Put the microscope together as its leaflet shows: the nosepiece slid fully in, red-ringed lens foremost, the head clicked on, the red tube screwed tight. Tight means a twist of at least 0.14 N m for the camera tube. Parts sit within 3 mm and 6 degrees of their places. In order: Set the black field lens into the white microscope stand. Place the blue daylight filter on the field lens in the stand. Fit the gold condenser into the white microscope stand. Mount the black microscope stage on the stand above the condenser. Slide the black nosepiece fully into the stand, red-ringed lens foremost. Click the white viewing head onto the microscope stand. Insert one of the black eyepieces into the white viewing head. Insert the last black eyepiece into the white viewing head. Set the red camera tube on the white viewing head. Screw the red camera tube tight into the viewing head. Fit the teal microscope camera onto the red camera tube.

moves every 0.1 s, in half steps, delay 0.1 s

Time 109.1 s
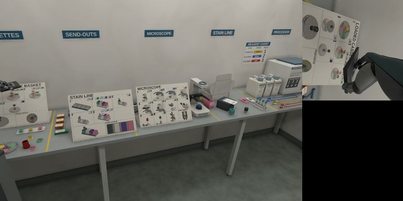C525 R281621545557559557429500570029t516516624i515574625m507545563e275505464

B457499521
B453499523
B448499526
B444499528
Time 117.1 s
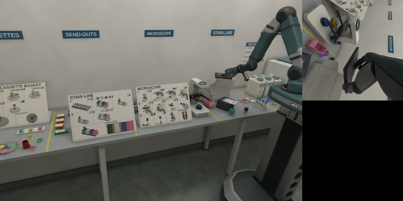C525 R669621638520559578403500525029t515516624i515574625m507545563e705505565

B452500496
B455500496
B458500497
B462500497
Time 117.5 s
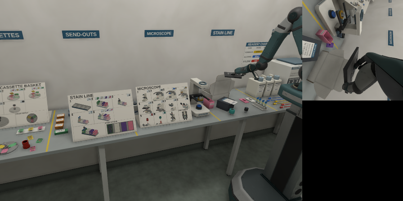C525 R692621645521559578403500526029t515516624i515574625m507545563e725505571

B465500497
B469500497
B472500498
B476500498
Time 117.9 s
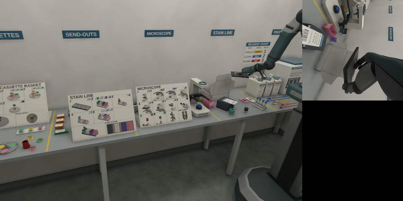C525 R706621649521559578404500527029t515516624i515574625m507545563e738505574

B480500498
B484500499
B487500499
B491500499
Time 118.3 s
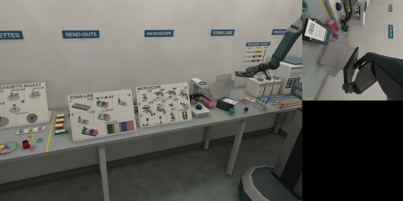C525 R714621651522559578404500527029t515516624i515574625m507545563e746505576

B495500499
hold
hold
hold
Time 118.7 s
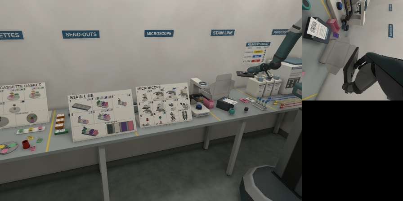C525 R715621652522559578404500527029t515516624i515574625m507545563e747505577

hold
E504501
E521502
E549505
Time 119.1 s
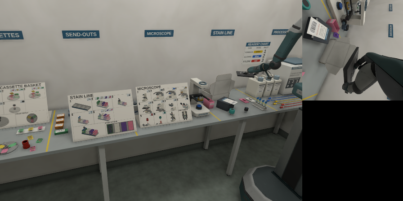C525 R715621652522559578404500527029t515516624i515574625m507545563e747505577

E583508
E613511
E636513
E649514
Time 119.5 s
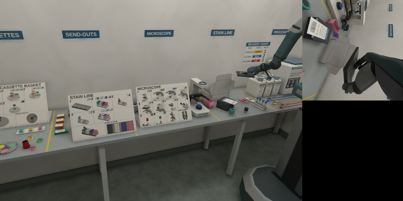C525 R715621652522559578404500527029t515516624i515574625m507545563e747505577

E652514
E643514
E624512
E597509
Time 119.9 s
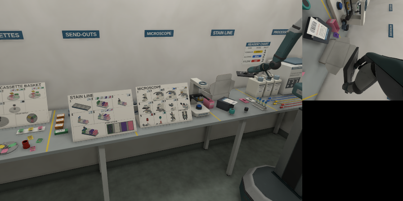C525 R715621652522559578404500527029t515516624i515574625m507545563e747505577

E562506
hold
hold
hold
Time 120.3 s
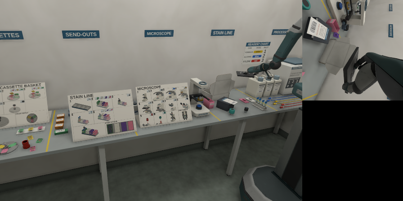C525 R715621652522559578404500527029t515516624i515574625m507545563e747505577

hold
hold
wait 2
B494500507
B481500520
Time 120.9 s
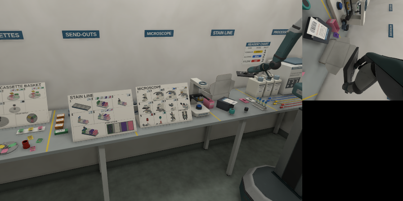C525 R715621652522559578404500527029t515516624i515574625m507545563e747505577

B471499531
B470499532
B482500520
hold
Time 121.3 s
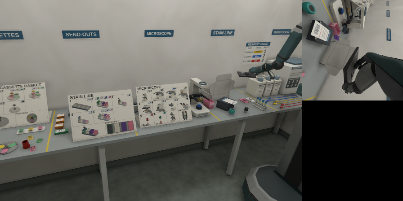C525 R718621649515559579402500519029t516516624i515574625m507545563e755505577

hold
hold
hold
hold
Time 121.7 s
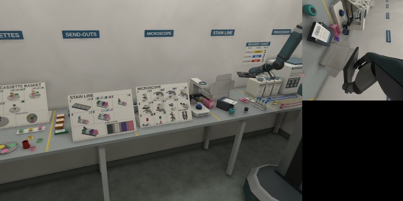C525 R717621649515559579402500519029t516516624i515574625m507545563e755505577

hold
hold
hold
hold
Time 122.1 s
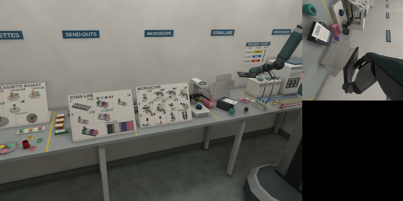C525 R717621649515559579402500519029t516516624i515574625m507545563e755505577

R482502492500496500500
R461508482499492503500
R441514473497486503500
R425520466496484501500
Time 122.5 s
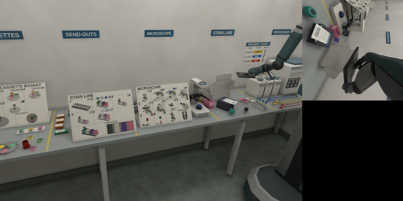C525 R710623646511560579401499514029t516516624i515574625m507545563e752506577

R414524464496482501500
R408528460497480503500
R407528458497480503500
R408530455497480503500
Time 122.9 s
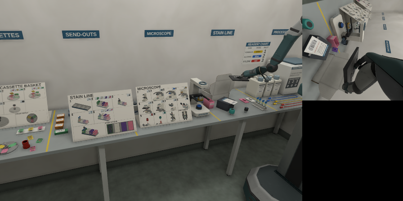C525 R694629640501562579400499502029t516516624i515574625m507545563e742511578

R410532453496482501500
R410532453494482502500t505533491
R411532450494482502500
R412532448496482501500
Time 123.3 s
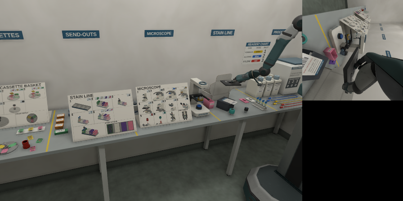C525 R674636631490564576401499489029t517516624i515574625m507545563e731518577

R412532448497484503500
R412532448497484503500
R414532447496484501500
R414532447496484501500
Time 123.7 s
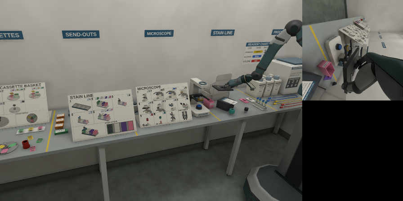C525 R653644619480566572403498475029t518516624i515574625m507545563e720526574

R414532447498484501500t501533491
R414530447498484501500
R414530447498486501500
R415528451498488501500
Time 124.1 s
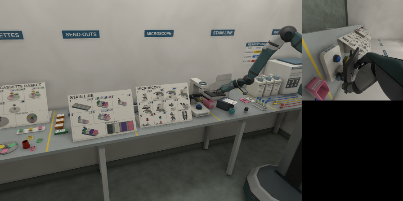C525 R637651610474567569406498466029t517516624i515574625m507545563e711535570

R425522470499492503500
R438516493499496503500
R458508518
R473502536500504500500
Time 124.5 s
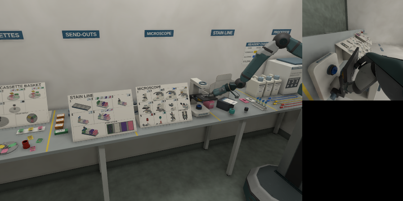C525 R622656607470567568408497462029t516516624i515574625m507545563e705543569

R480498544501506502500
R483498545499506503500
R486498537498506501500
R490496529
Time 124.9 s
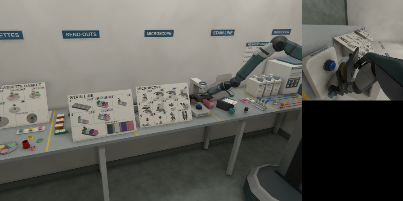C525 R618656617473568569406497466029t516516624i515574625m507545563e705547573

R495498515501502502500
hold
hold
hold
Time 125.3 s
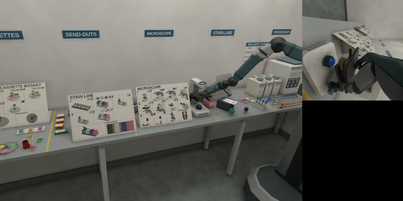C525 R617656620474567569406497467029t516516624i515574625m507545563e705548574

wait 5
R499498498500500500500
R499500498502498499500
hold
R500502496501498497500
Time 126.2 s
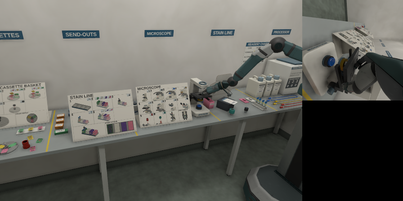C525 R617657620474567569406498466029t516516624i515574625m507545563e705548574

R500504496
R499506498
R499506498
R499506498
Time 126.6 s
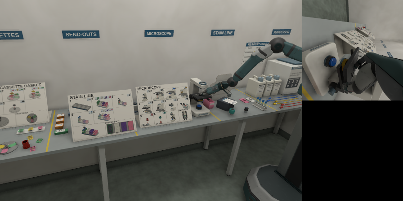C525 R617658619474567570406500465029t516516624i515574625m507545563e705549574

hold
hold
Rt501533491
hold
